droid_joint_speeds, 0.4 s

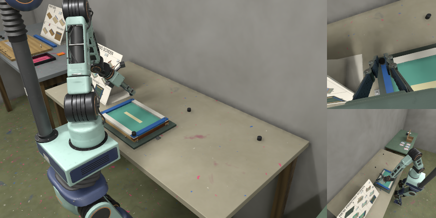R joints -52 31 -2 122 89 -29 -45, 464 316 99, 64 0 -77, 0 -100 0, 19. Torso joints 393. Base. Camera -372 -919 879, 56 65 -52, 74 -67 -4

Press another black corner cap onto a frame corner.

[-0.01, 0.06, -0.01, 0.00, -0.10, 0.00, 0.11, 1.00, 0.000, 0.000, 0.000, 0.000]
